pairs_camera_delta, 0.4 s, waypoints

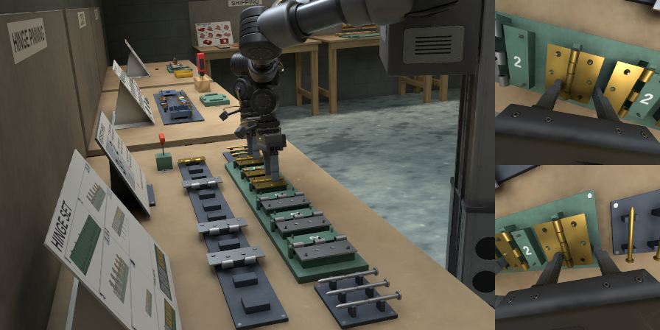R 21 -33 1633, 9 99 13, -21 -11 97, 59. L 69 30 1431, 10 99 14, -21 -11 97, 59. Base. Camera 514, -6 -95 -31

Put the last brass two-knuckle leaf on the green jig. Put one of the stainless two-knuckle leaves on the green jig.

R: position x=-3 y=-34 z=-11 | L: position x=-2 y=-34 z=-11 rotation rx=+0.1 ry=+0.0 rz=-0.2 | base forward=+0 left=+0 turn_left=+0.0
